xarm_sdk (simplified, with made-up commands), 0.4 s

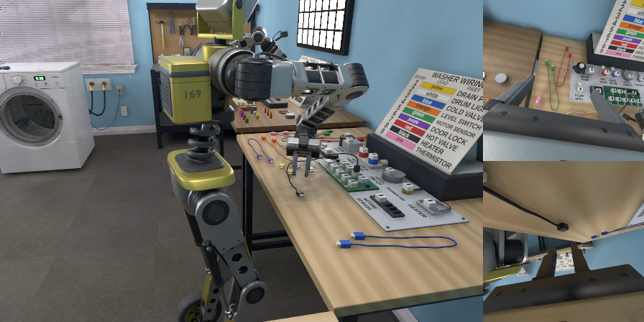R 265 -119 65, -48 -67 -56, 81 -58 0, 28. L 482 336 313, 68 -21 -70, -30 -95 0, 110. Base. Camera -287 -957 515, 35 85 -39, 92 -38 0
right.set_servo_cartesian([265.4, -118.7, 64.9, -179.6, 55.7, 54.5])
right.set_gripper_position(216)
left.set_servo_cartesian([481.7, 335.8, 313.4, -179.9, -45.6, -17.4])
left.set_gripper_position(850)
base.move(0.0, 0.0, 0.0)

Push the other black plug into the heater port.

right.set_servo_cartesian([264.8, -120.3, 60.9, -179.9, 55.0, 55.9])
left.set_servo_cartesian([481.7, 335.9, 313.3, -179.9, -45.6, -17.3])
base.move(-0.2, 0.0, 0.0)
